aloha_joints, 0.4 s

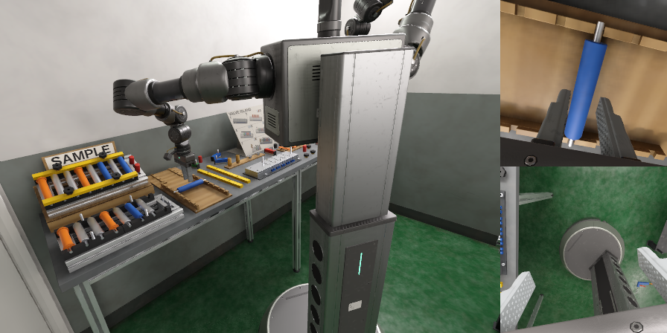R joints 170 34 -146 144 -44 38 -138, 317 -283 423, 0 0 -100, -62 -78 0, 110. L joints 81 64 -108 103 -66 -9 66, 427 458 69, 0 0 -100, 88 48 0, 29. Torso joints 805. Base. Camera -653 419 525, 90 -21 -38, -26 -96 -7
[1.422, 1.118, -1.880, 1.806, -1.151, -0.161, 1.159, 0.26, 2.962, 0.589, -2.545, 2.509, -0.773, 0.659, -2.412, 1.00, 0.805, 0.000, 0.000, 0.000]

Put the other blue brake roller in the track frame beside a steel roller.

[1.356, 1.113, -1.890, 1.753, -1.080, -0.179, 1.105, 0.26, 2.962, 0.589, -2.545, 2.508, -0.773, 0.659, -2.412, 1.00, 0.805, 0.000, 0.000, 0.000]
